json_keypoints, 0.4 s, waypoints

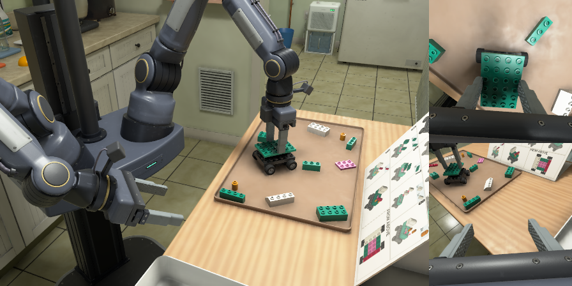R 466 -113 131, 33 80 -50, 92 -38 0, 87. L 427 301 73, 0 0 -100, 89 -45 0, 56. Base. Camera 936 -464 609, -60 62 -51, 72 69 -1
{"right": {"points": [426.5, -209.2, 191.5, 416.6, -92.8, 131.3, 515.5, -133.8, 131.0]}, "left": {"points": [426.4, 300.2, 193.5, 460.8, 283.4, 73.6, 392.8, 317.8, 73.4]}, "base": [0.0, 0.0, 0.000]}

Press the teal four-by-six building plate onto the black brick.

{"right": {"points": [427.2, -208.6, 192.0, 417.6, -92.5, 131.4, 516.3, -133.7, 131.1]}, "left": {"points": [424.9, 299.6, 179.4, 454.7, 284.8, 59.4, 395.7, 315.2, 59.3]}, "base": [-0.1, -0.1, 0.000]}
